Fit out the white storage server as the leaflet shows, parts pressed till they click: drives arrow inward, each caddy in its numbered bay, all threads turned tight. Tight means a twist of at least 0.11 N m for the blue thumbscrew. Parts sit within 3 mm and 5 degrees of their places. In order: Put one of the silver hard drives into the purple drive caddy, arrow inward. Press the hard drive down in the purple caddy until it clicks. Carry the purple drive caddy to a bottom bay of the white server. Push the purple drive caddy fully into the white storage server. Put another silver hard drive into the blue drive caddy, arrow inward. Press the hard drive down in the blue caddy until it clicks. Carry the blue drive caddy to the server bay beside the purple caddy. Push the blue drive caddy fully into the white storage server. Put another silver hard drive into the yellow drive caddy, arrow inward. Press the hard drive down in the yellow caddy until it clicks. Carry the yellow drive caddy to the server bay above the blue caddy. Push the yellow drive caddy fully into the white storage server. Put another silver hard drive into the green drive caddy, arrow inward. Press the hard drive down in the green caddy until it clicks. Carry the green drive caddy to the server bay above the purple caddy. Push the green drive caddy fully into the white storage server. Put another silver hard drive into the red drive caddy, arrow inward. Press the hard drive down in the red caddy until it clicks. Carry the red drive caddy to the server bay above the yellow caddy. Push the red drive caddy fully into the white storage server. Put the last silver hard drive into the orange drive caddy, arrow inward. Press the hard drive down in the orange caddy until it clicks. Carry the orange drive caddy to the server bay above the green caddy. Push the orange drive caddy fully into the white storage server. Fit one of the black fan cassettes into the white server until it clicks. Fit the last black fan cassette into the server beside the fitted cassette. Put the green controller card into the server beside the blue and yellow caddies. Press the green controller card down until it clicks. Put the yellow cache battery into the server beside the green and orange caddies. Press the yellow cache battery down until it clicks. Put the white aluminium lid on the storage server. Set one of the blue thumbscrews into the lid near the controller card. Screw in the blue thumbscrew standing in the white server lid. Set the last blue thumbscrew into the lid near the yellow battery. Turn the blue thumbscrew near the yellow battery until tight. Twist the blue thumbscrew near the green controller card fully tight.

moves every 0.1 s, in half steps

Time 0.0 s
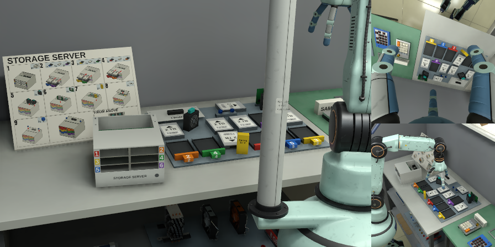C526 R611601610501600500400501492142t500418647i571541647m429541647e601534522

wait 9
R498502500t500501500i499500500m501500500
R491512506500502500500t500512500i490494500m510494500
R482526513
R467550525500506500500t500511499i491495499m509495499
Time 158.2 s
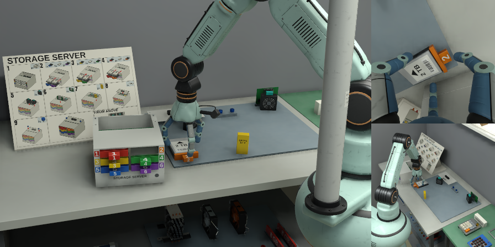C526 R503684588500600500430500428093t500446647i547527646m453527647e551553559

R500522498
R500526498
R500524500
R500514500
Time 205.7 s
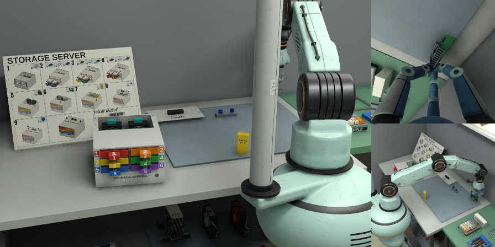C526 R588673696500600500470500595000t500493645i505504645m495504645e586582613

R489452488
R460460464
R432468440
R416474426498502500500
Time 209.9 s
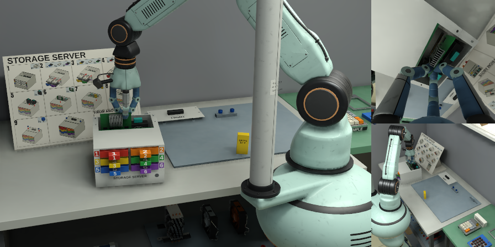C526 R458658582497600502482497598000t500493645i505504645m495504645e529547554

R500548500
R502532500
R500516500
R500506500
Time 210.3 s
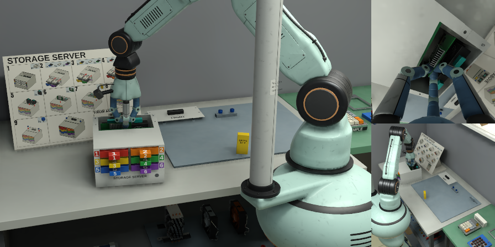C526 R458664582497600503482497598000t500493645i505504645m495504645e526550555

hold
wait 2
R500502500
R500504500500500502500
R500506500
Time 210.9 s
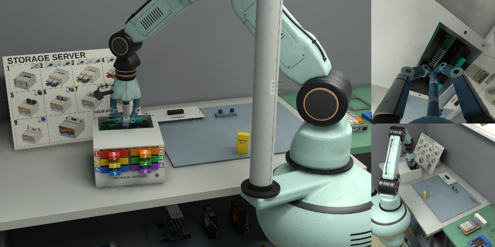C526 R458665582496600503482497598000t500493645i505504645m495504645e526550555

R502508500
R502508500
hold
hold
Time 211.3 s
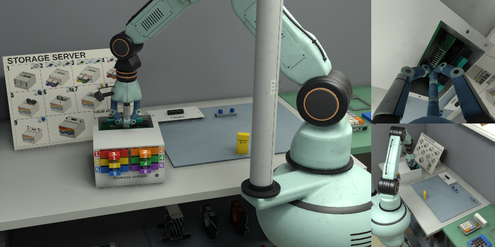C526 R458666582496600503482497598000t500493645i505504645m495504645e526550555

R498504500
R498506500
R498512500
R498518499
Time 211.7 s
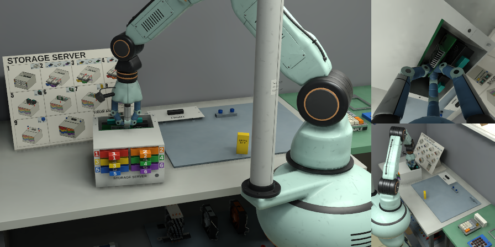C526 R459667582496600503482497598000t500494645i504504645m495504645e526550555

R496520499
R494524499m539476451
hold
hold
R494510499
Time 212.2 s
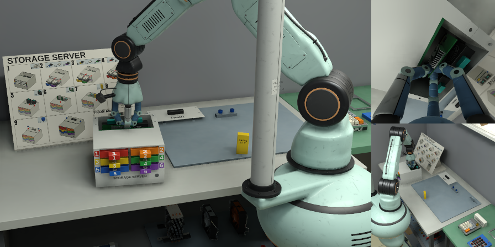C526 R459667582495600503482496598000t500494644i504505645m495504645e526551556

R493498498i462476452
R494496499
R494496499
hold
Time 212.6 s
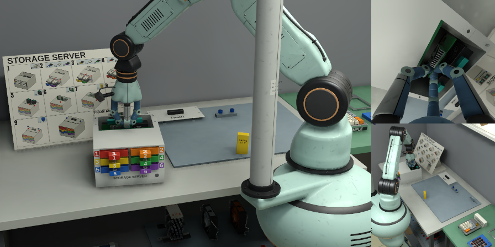C526 R459666582496600503482497598000t500494645i504504645m495504645e526550555

hold
hold
R498498500
hold
R500498500
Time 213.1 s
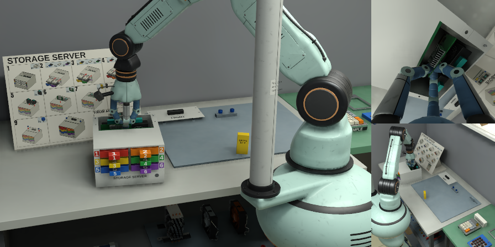C526 R458666582496600503482496598000t500494645i504504645m495504645e526550555

hold
hold
hold
hold
R500506498
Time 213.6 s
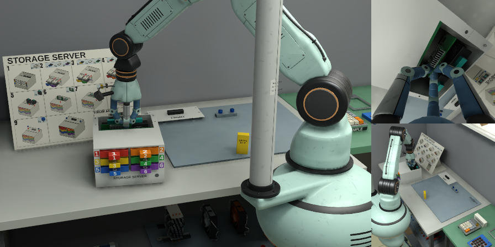C526 R458666582496600503482497598000t500494645i504504645m495504645e526550555

R500512498501500498500
R500516498503500497500
R496518499
R494508499502500500500
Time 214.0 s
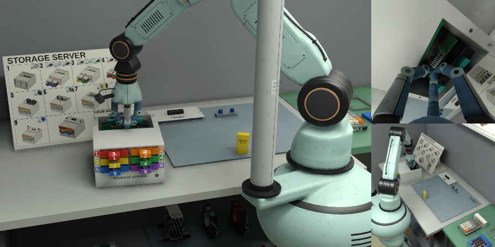C526 R459667582497600504482495598000t500494645i504504645m495504645e525551555

R494500499
R495500497
R496500499
hold
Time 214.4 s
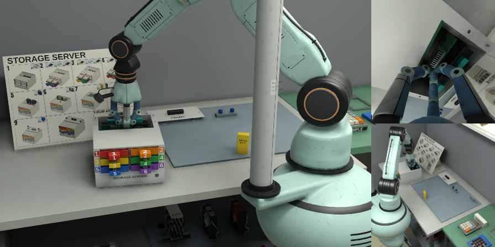C526 R459666582497600505482495598000t500494645i504504645m495504645e526550555

hold
Rt500534471i462476453m539476452
R496502501t500526481i469480468m532480467
Rt500508495i489492491m512492490
R497502503t500493501i506502501m494502500
R497500503t500492502i508503502m492503501
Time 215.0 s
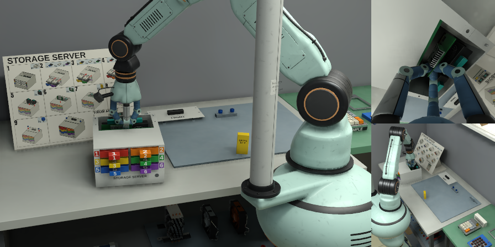C526 R458666582497600505482495598002t500490645i507505645m493505645e526551555

R498496500t500492502
R498488500t500494501
R500480500t500496501
R500472498t500499500
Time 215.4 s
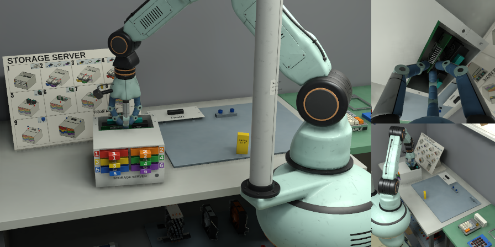C526 R458663582497600505482495598015t500482647i512507647m487507646e526550554

R500472498t500502500
R501482498
R500494500
hold
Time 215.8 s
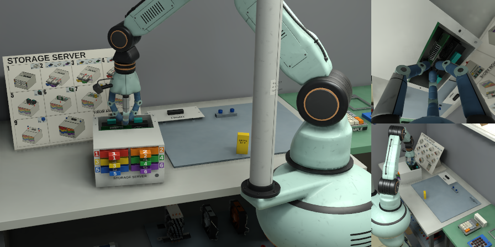C526 R458660582497600505482495598014t500485647i512507647m487507646e528548554

hold
hold
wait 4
R488502495498500499500t500505500i495497500m504498500
R475504490495500497500
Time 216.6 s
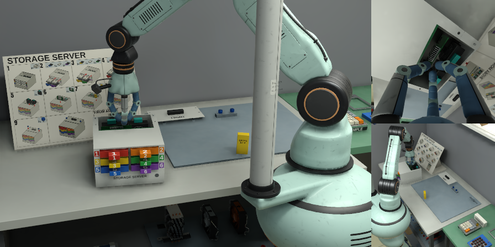C526 R457660582498600504482496598010t500487647i511506647m488506647e527549554

R470506487493500496500t500506500i495497500m504498500
R472506488493500496500t500506499i495497499m504498500
R484504494t500506499i495497499m504498500
Rt500505500m504498500
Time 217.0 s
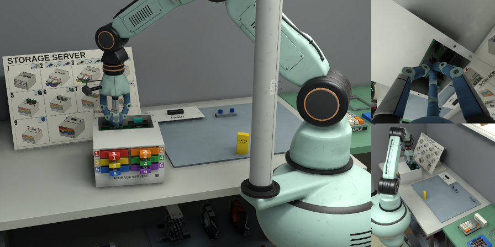C526 R452661580500600500482500598000t500493647i507504647m492505647e523553554

R500508500t500502500i498499499
R500516500t500505498i494496497m506497497
R500520500i493495496m506496496
R500526500
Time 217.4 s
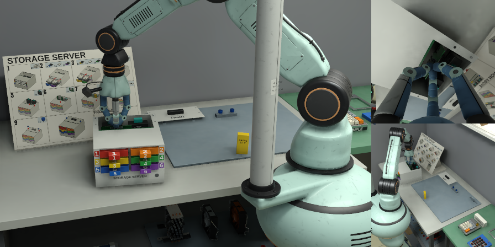C526 R452662580499600500482499598000t500493648i506503647m493504647e522554554

R502532500
R503536497
R503538497t500505497i494498498m506498498
R503536497t500520488i477487484m523488485
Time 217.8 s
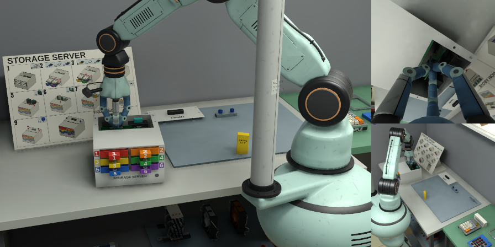C526 R451663580499600501482499598000t500493647i506503646m493503646e522554555

R503526497t500533475i463479463m537480464
R503514497t500539465i457476447m542477449
R505512497t500538466i457475448m541477450
hold
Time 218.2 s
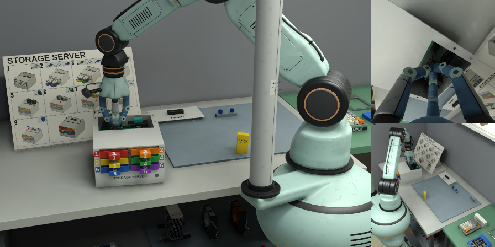C526 R451663580499600501482499598000t500495646i504503645m495503645e522554554

Ri458475449
hold
R504510499t500536468i459475450m541477452
R504500499t500528478i466480466m533481467
R506492501t500507493i488493490m512494490
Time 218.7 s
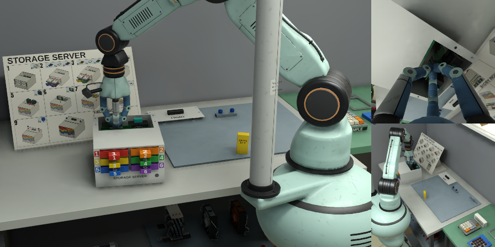C526 R452663579500600500482500598000t500495646i504503645m495503645e522554554

R516488506t500491500i507504501m494505501
R528490514t500489500i510506501m491506501
R530494515m492506502
R526498512t500495501m495503502
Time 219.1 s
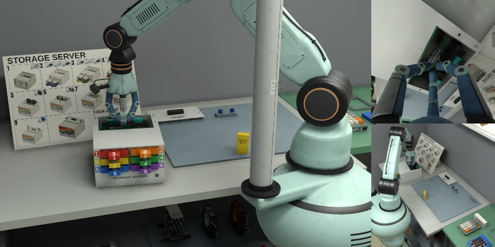C526 R457661582500600500482500598015t500484646i513508646m487508646e526551555

R514500505t500499501i502501501
hold
Rt500501500
Ri499499500
Rt500501500m501499500
Rt500501500
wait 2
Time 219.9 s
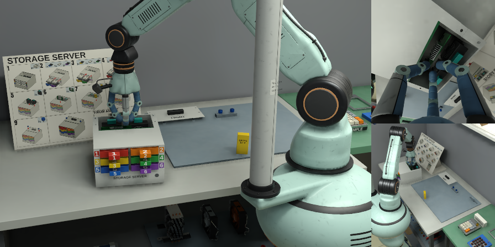C526 R458661582500600500482500598015t500485647i513508647m487508647e526550555

R500514502
R500526502
R498528500
R500524500
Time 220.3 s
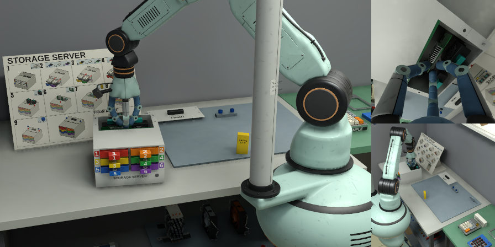C526 R458665583500600500482500598015t500485647i513508647m487508647e525552556

R500514500
hold
hold
R501500498t500505500i496497500m505497500
R501500496
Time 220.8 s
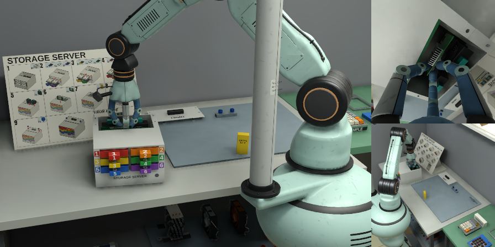C526 R458667583500600500482500598013t500486647i513507647m487507647e524552556

Rt500505500i495497500m505497500
R500500498t500505500i495497500m505497500
Rt500501500i495497500m506497500
Rt500507496i490494494m510494494
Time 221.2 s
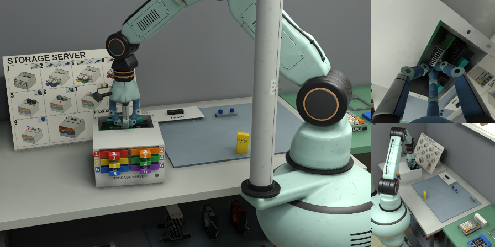C526 R458666582500600500482500598003t500490647i508505648m492505648e524552556

Rt500523485i473484477m527483476
Rt500534472i462477455m538477454
Rt500537468i460477449m540476448
Ri460477450m540476449
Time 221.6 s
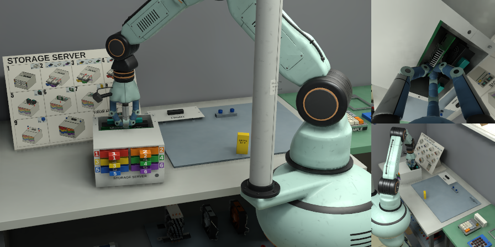C526 R458667582500600500482500598000t500493645i505504645m496504646e524552556

Rt500536470
Rt500535470
R500496500
R500494498
hold
hold
R500492500
R500490500
R502488500
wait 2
R500492500
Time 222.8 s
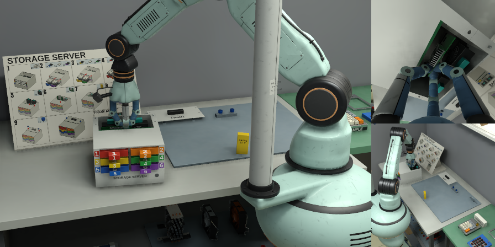C526 R458667582500600500482500598000t500493645i505504645m496504646e524552556

R500496500
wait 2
Rt500520487i475485479m525485479
Rt500501500i499500500m501500500
R500494502t500498500i502501500m498501500
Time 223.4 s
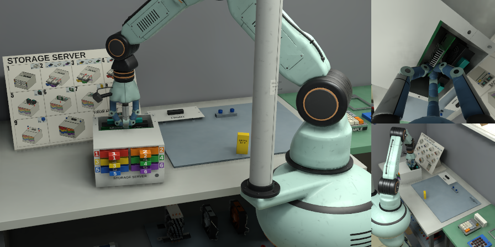C526 R458667582500600500482500598000t500492646i506504646m495504646e524552556

Rt500496499i503502499m497502499
R500496502t500495499i504502499m495502499
R500494502t500495500i505502500m495502500
R500488502t500496501i504502501
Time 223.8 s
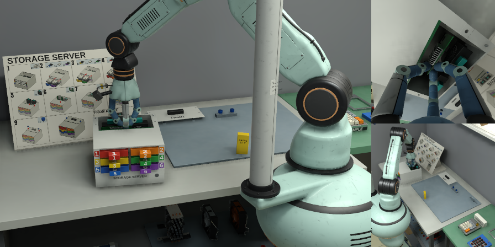C526 R458665583500600500482500598009t500486646i510506645m490506646e525552556

R500480500t500499501i503501501m497501501
R501474498
R501472498
R500482500
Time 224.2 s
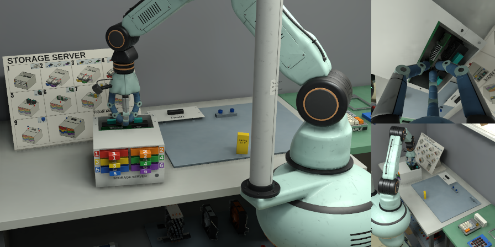C526 R458660582500600500482500598013t500485647i512507646m488507647e527550555

hold
hold
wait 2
R502502500
hold
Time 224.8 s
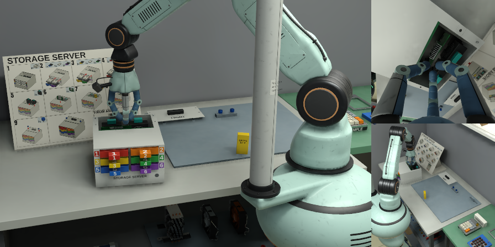C526 R458660582500600500482500598013t500485647i512507646m488507647e527549555

R500502500
hold
hold
hold
R513494501500506500500t500491500i508505500m492505500
